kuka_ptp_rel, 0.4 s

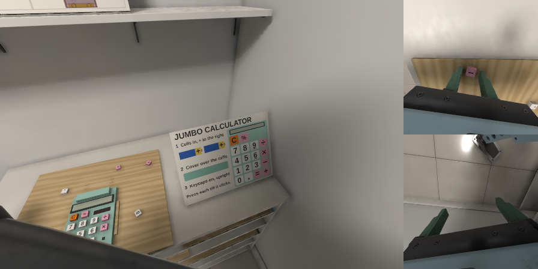R joints -3 28 -50 52 -163 22 -102, 40 -338 445, 1 0 -100, 62 79 0, 110. L joints -35 41 49 98 -122 87 79, 118 656 830, 1 0 -100, 95 30 1, 38. Torso joints 505. Base. Head 12 41. Camera 112 17 1439, 74 16 -66, 21 -98 0

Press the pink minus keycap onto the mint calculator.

L: PTP_REL {A1 0.27, A2 -0.11, A3 -0.66, A4 -0.54, A5 -0.27, A6 -0.60, A7 -0.14}
L: GRIP(3.1)
